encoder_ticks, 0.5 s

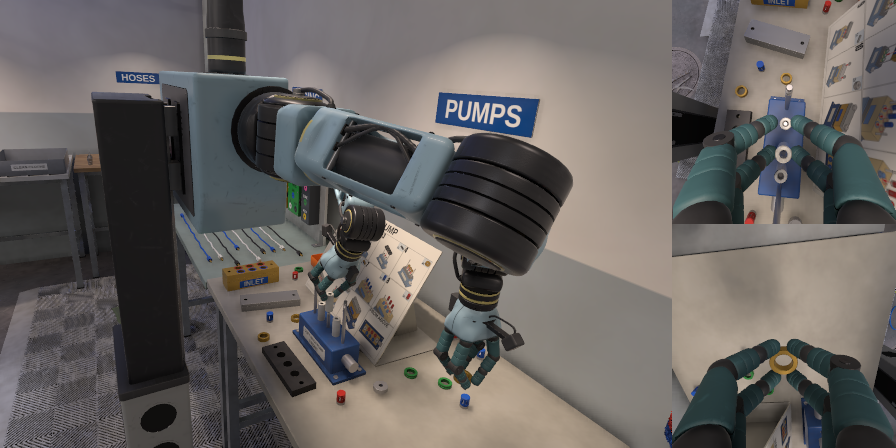R joints 87 84 -118 123 -108 65 48, 342 -341 963, 0 0 -100, -100 9 0, 6, tips 19 -11 130, 19 11 131, -19 10 131, -19 -11 130. L joints 79 -7 -115 95 -93 96 110, 271 10 965, -5 50 -87, 100 9 0, 12, tips 19 14 131, 19 -14 131, -19 -15 132, -19 14 131. Torso joints 834. Base. Camera -144 -723 1410, 48 82 -32, 87 -49 5
3037,2998,707,3442,819,2782,2596,6,19,-11,130,19,11,131,-19,10,131,-19,-11,130,2948,1970,742,3125,990,3141,3301,12,19,14,131,19,-14,131,-19,-15,132,-19,14,131,834,0,0,2048

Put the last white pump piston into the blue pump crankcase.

3037,2998,707,3443,819,2782,2596,3,19,-11,130,19,9,130,-19,9,130,-19,-10,130,2936,1962,731,3108,981,3131,3297,12,19,14,131,19,-14,131,-19,-5,128,-19,7,129,834,0,0,2048
